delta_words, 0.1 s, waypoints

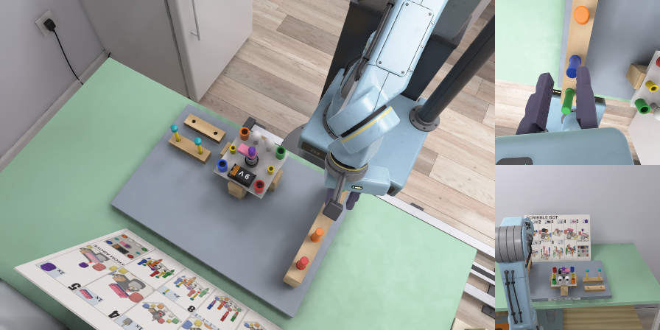R 161 661 225, -6 95 -32, -99 -1 16, 28. Camera 852, 1 91 41, 100 -1 0

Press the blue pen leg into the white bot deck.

R left 1 up 1 away 1 tipaway 0
